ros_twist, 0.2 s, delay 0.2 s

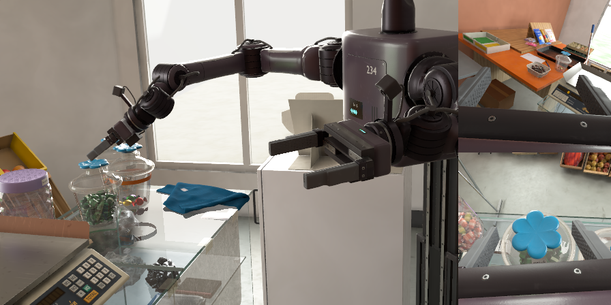R 655 -461 202, 70 -40 -59, -49 -87 0, 94. L 513 448 376, 100 -2 -7, -2 -99 13, 110. Base. Camera 884 1260 638, -31 -91 -26, -94 34 -6

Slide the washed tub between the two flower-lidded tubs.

right_twist: {linear: {x: 0.012, y: -0.007, z: -0.065}, angular: {x: 0.00, y: 0.00, z: 0.00}}
right_gripper: {position: 0.094}
left_twist: {linear: {x: 0.002, y: 0.000, z: -0.001}, angular: {x: 0.00, y: 0.00, z: 0.00}}
left_gripper: {position: 0.110}
cmd_vel: {linear: {x: 0.000, y: 0.000}, angular: {z: 0.00}}
